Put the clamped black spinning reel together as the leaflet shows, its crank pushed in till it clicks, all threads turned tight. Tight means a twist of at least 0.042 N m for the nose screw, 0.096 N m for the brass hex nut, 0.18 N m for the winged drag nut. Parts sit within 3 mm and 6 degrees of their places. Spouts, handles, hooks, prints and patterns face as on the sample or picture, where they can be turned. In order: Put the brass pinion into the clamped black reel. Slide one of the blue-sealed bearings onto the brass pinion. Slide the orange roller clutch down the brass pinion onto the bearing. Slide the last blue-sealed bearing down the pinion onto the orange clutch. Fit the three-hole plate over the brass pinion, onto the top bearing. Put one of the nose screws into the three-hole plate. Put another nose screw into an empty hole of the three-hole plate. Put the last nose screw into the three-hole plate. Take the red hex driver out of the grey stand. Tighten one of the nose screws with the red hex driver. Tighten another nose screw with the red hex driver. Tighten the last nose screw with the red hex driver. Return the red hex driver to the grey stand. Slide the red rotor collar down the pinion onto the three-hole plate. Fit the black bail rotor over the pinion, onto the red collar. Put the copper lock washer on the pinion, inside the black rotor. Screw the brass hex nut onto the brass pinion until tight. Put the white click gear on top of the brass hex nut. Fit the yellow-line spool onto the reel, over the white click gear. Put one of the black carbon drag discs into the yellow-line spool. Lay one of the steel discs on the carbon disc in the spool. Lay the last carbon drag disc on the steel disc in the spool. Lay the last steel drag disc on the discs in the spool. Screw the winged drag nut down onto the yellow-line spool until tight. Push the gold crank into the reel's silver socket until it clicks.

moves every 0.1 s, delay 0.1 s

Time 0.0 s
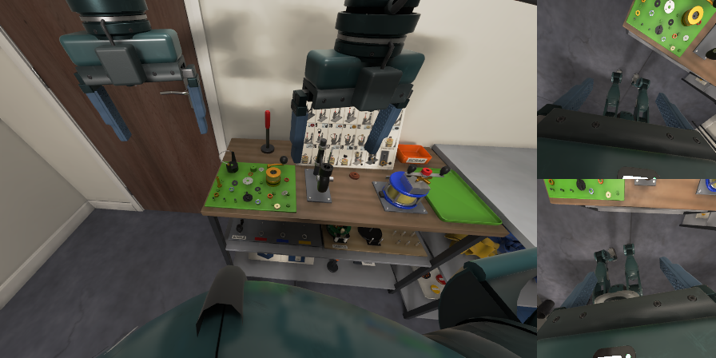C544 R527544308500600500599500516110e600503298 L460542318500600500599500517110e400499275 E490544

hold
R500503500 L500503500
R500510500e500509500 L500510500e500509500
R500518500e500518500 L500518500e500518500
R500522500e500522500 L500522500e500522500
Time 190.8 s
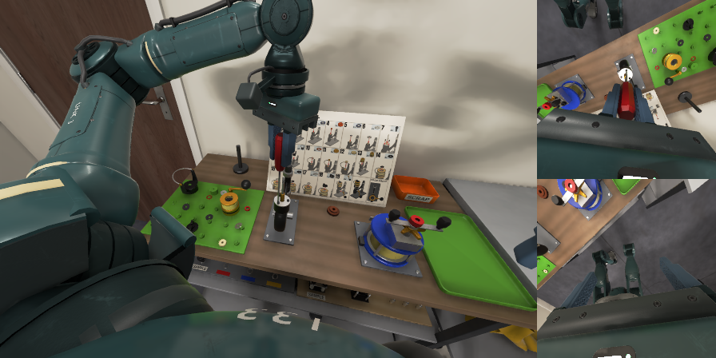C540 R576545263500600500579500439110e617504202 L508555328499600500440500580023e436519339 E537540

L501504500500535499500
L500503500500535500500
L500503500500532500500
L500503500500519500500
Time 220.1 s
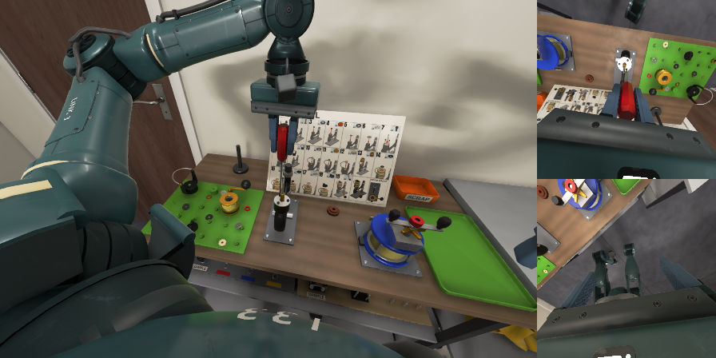C540 R576545263500600500579500439110e617504202 L509553335500600500402500521023e436517338 E537540

L500500500500446500500
L500500500499447500500
L500500500499447500500e498492496
L500499501500446500500
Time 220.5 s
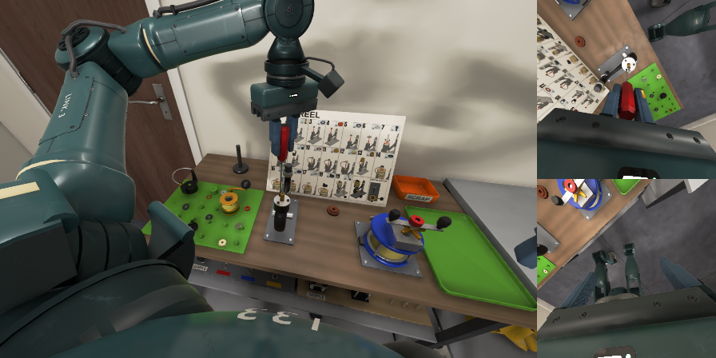C540 R576545263500600500579500439110e617504202 L509553335500600499418500443023e435515337 E537540

L500499500500447500500
L500500500500446500500e499493497
L499500500499446500500
L500500499499447500500e499491495
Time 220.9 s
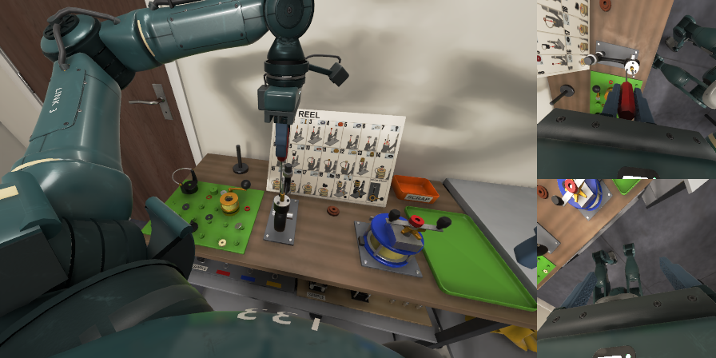C540 R576545263500600500579500439110e617504202 L509554335500600500486500401023e435511336 E537540

L500500500500446500500
L500499500500446501500
L500500500499446500500e499492496
L500500500500446500500
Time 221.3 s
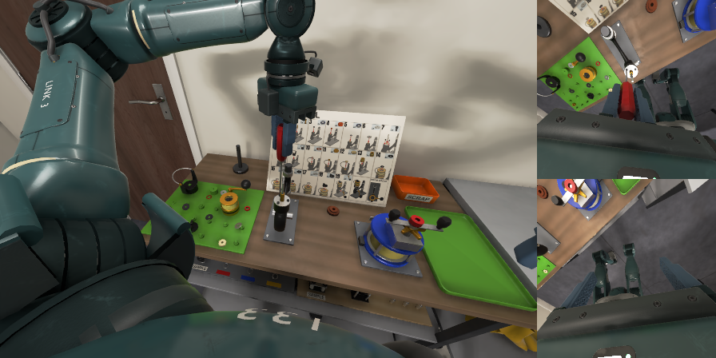C540 R576545263500600500579500439110e617504202 L509553335500600500562500422023e434508334 E537540

L500499500500446500500
L500500500500446500500e499491494
L500500500500446500500
L500500499500446500500
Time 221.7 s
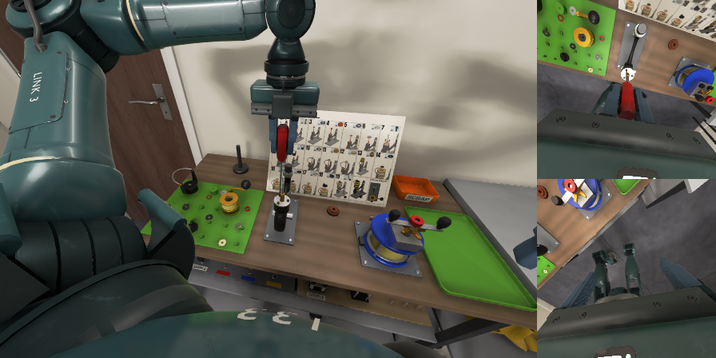C540 R576545263500600500579500439110e617504202 L509553335500600500600500492023e434504332 E537540

L500500500500446500500e500490493
L500500500499451500500
L500499500500470500500
L500500500500489500500
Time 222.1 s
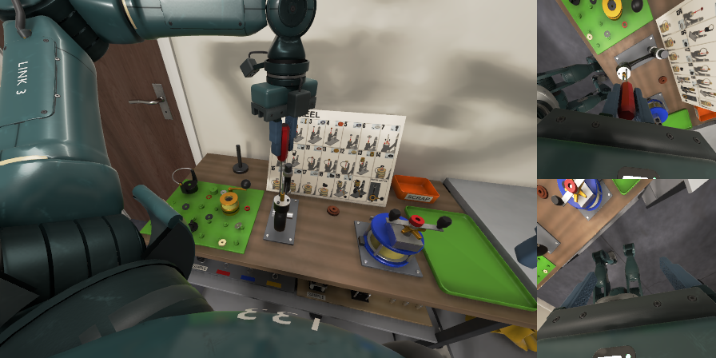C540 R576545263500600500579500439110e617504202 L509553335500600499578500562023e434500329 E537540

L500500500
hold
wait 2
L500501500
L500505500
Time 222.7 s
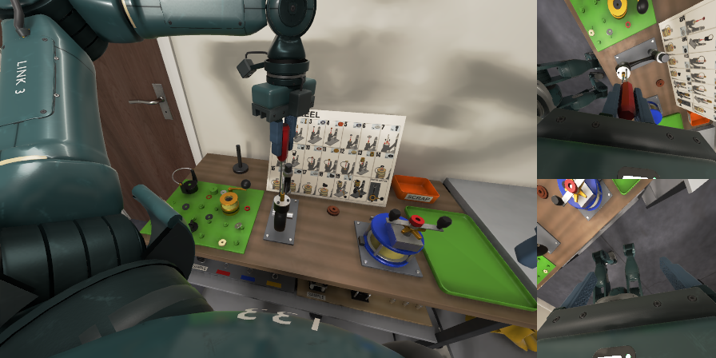C540 R576545263500600500579500439110e617504202 L509553335500600500576500565023e434500329 E537540

L500507500500504500500
L500505500500523500500
L500502500501543500500
L499501500501552500500
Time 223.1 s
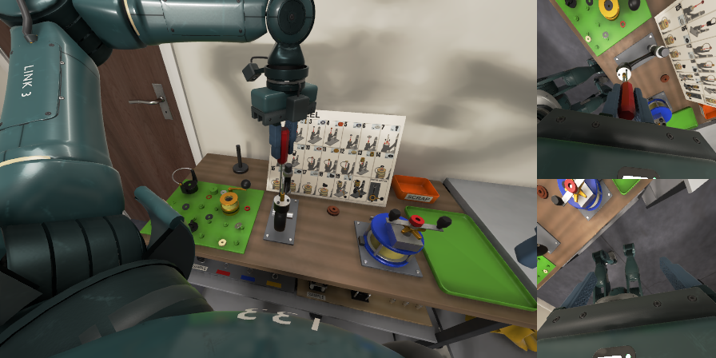C540 R576545263500600500579500439110e617504202 L509555334500600500589500545023e434502330 E537540

L499501501500553500500
L500501501500553500500e500508505
L500501501501554500500
L500501501501554500500
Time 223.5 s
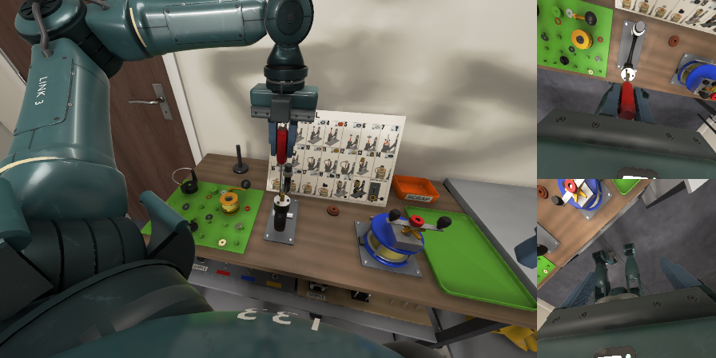C540 R576545263500600500579500439110e617504202 L509555334500600499594500467023e434506333 E537540

L500501501501554500500e501507504
L500501501501554500500
L500501501501553500500
L500501501501553500500e501506503
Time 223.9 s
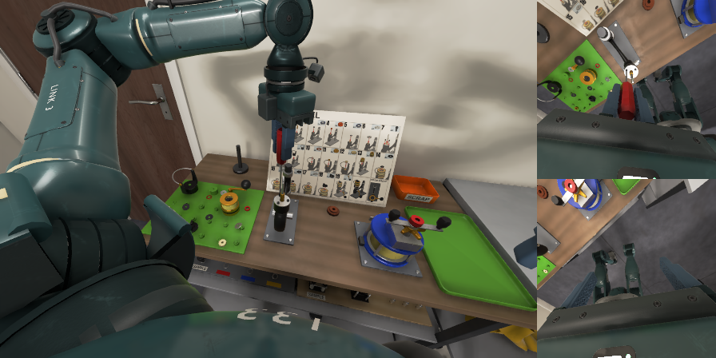C540 R576545263500600500579500439110e617504202 L509555335500600499539499408023e434510335 E537540

L500501501501553500500
L500501501501554500500
L500501501501554500500e501506503
L500501501501553500500
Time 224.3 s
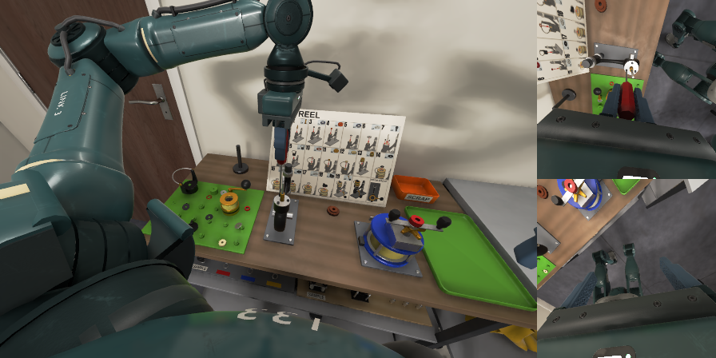C540 R576545263500600500579500439110e617504202 L509555335500600499460499408023e435513337 E537540

L500501500501554500500e501505502
L500501500501554500500
L500501500500554500500
L500501501500554500500e501506503
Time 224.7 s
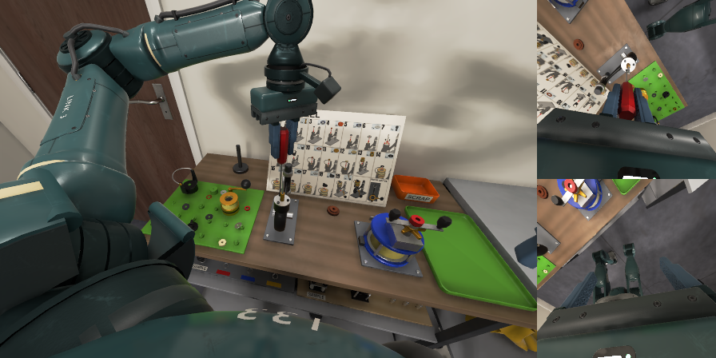C540 R576545263500600500579500439110e617504202 L509555335500600500406500466023e435516338 E537540

L500501500500554500500
L500501500501553500500e501504502
L500501500500554500500
L500501500500554500500
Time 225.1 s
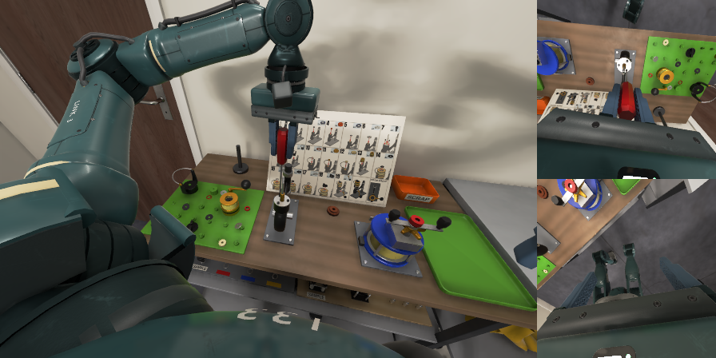C540 R576545263500600500579500439110e617504202 L509555335500600500411500546023e436518339 E537540

L500501500500554500500e501505502
L500501500500554500500
L500501500500549500500
L500501500500531500500
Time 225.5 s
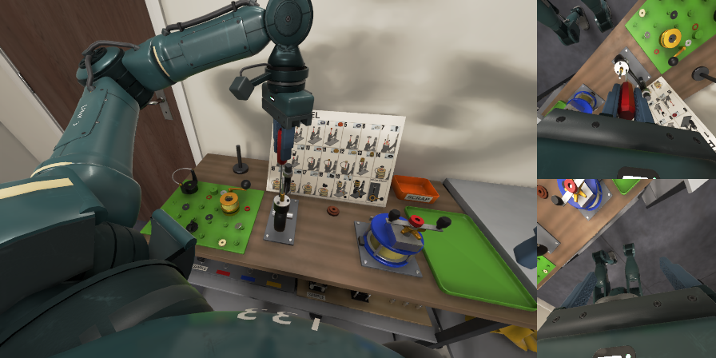C540 R576545263500600500579500439110e617504202 L509555335500600499472500596023e437521340 E537540

L500501500500511500500
hold
hold
L500499500
L500496500
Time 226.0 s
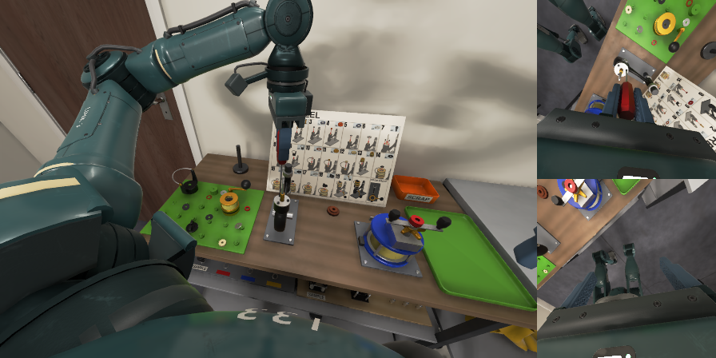C540 R576545263500600500579500439110e617504202 L509555335500600499490501600023e437522341 E537540

L500494499
L500495499
hold
L500499501500496500500e499495498
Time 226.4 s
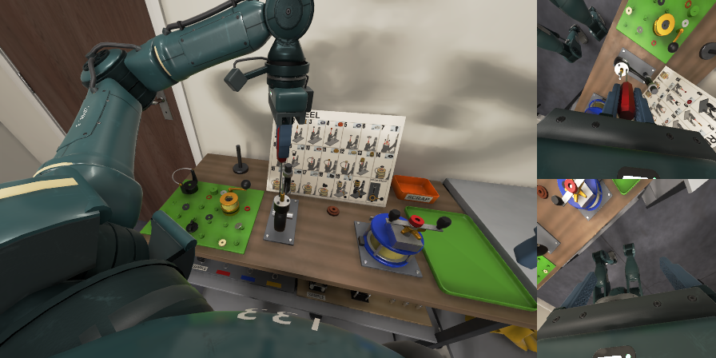C540 R576545263500600500579500439110e617504202 L509554334500600499490501600023e438522340 E537540

L500500500500477500500
L500500500500457500500
L500500500500448500500
L500499500500447500500e498492497
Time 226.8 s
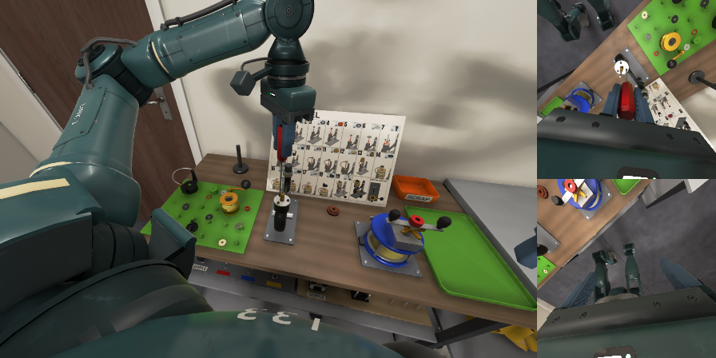C540 R576545263500600500579500439110e617504202 L509554334500600499448500586023e437520340 E537540

L500499500500447500500
L500500500500447500500
L500501501500447500500e498494497
L500500501500446500500
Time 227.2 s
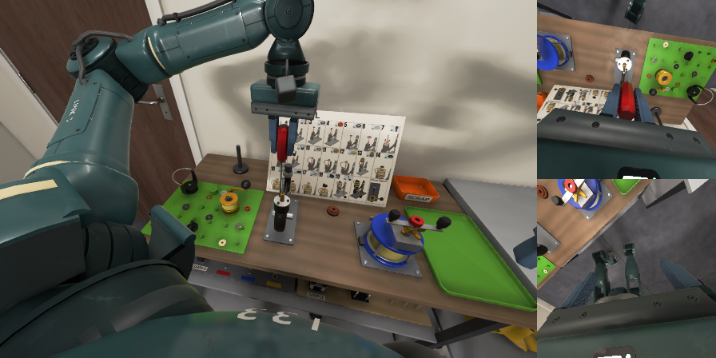C540 R576546263500600500579500439110e617504202 L509554335500600500402500521023e436518339 E537540

L500499500499447500500e498494497
L500500500499446500500
L500500500500446500500e498492496
L500500500500446500500
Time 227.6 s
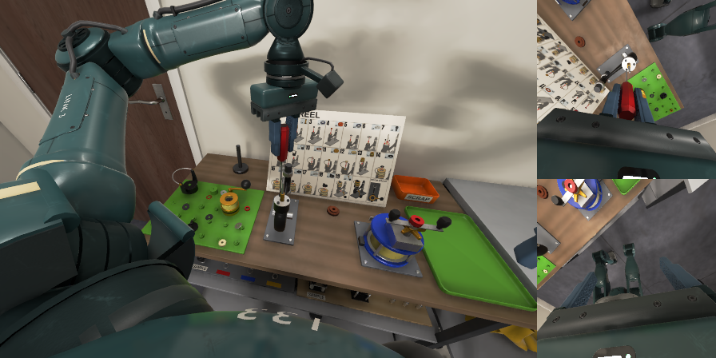C540 R576545263500600500579500439110e617504202 L509554335500600499417500444023e435515337 E537540

L500499500500446501500
L500500500499447501500e499492496
L500500500500447500500
L499500499500446500500
